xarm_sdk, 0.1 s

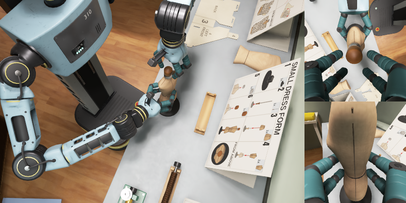R 418 45 152, 14 94 -30, 99 -15 0, 37, tips 18 -28 131, 19 25 131, -19 28 131, -19 -28 131. L 421 69 303, 1 0 -100, -98 19 -1, 42, tips 19 28 131, 19 -30 131, -19 -22 130, -19 22 129. Base. Camera 625 -276 961, -26 29 -92, 82 57 -6
right.set_servo_cartesian([418.4, 45.0, 151.5, -179.9, -72.8, 81.3])
right.set_gripper_position(278)
right.move_thumb(18.4, -28.3, 130.7)
right.move_index(18.6, 24.5, 131.1)
right.move_middle(-18.6, 28.2, 131.0)
right.move_ring(-18.6, -27.8, 131.1)
left.set_servo_cartesian([420.7, 68.9, 303.4, -179.6, 0.0, -101.1])
left.set_gripper_position(316)
left.move_thumb(18.7, 28.1, 130.9)
left.move_index(18.6, -29.7, 130.8)
left.move_middle(-18.6, -22.2, 129.7)
left.move_ring(-18.6, 21.9, 129.5)
base.move(0.0, 0.0, 0.0)

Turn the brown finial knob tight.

right.set_servo_cartesian([418.4, 45.2, 151.6, -179.9, -72.9, 81.3])
right.set_gripper_position(163)
right.move_thumb(18.4, -18.2, 128.6)
right.move_index(18.6, 7.5, 125.4)
right.move_middle(-18.6, 12.4, 127.2)
right.move_ring(-18.6, -11.4, 126.5)
left.set_servo_cartesian([410.7, 67.7, 303.0, -179.7, 0.0, -68.6])
left.set_gripper_position(301)
left.move_thumb(18.7, 28.2, 131.1)
left.move_index(18.6, -28.2, 131.4)
left.move_middle(-18.6, -26.3, 130.6)
left.move_ring(-18.6, 26.4, 130.4)
base.move(-0.1, 0.0, 0.0)
